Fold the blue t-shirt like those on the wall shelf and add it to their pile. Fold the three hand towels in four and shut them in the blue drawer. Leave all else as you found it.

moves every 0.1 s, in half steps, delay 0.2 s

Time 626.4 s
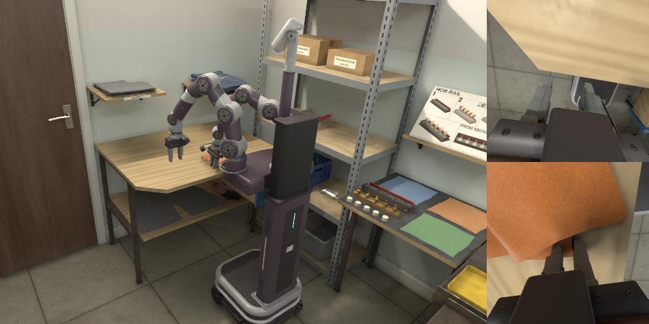C525 R471731720490599513564516425015e510614703 L425699666497600504578500562045e468589643

R500506503
R500506503500500500497
R499506504
R500506503499500502497
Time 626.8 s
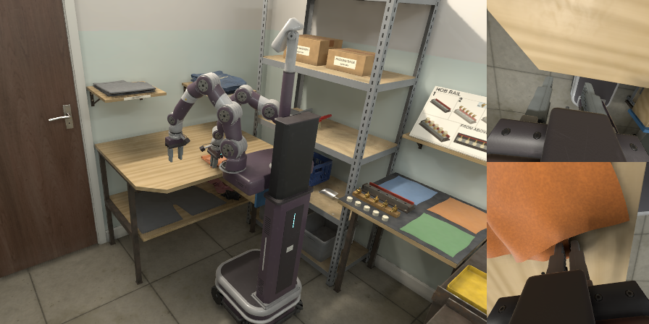C525 R471731721489598514564517425007e510614703 L425699666497600504578500562045e468589643

R500504503
R500506503
R500506503
R500504503
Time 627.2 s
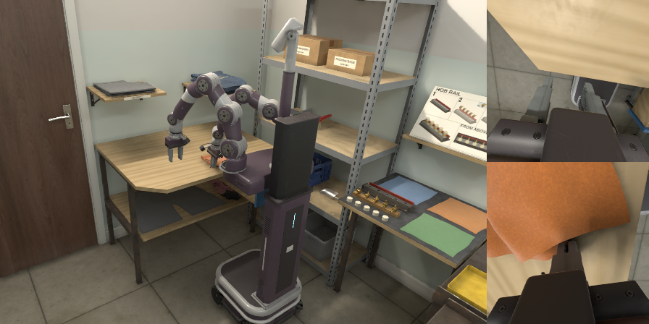C525 R470731721489598514564518425004e510614704 L425699666497600504578500562045e468589643

R502500501498500499490
R503494502497498498500
R506480502495498494500
R506468502491496491500
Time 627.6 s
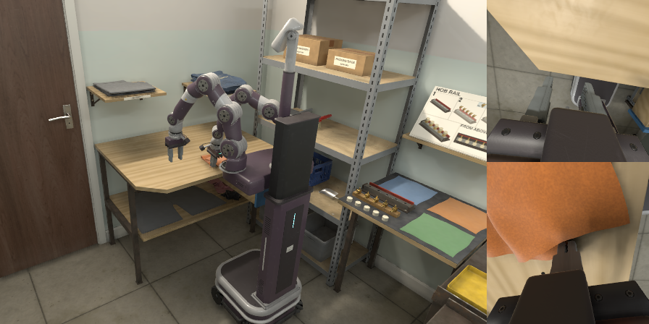C525 R470730722489599513564517425003e511614704 L424699666497600504578500562045e468589643

R504460501490496493500
R504462501490496493500
R504474501493498495500
hold
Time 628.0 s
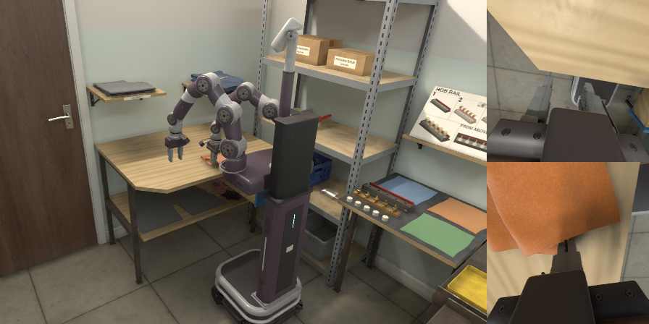C525 R471723722495600506567508426003e513610705 L424699666497600504578500562045e469589643

hold
hold
R508488503500492500500 L503498500500502500500
R511474508501482498500 L502500501500504500496
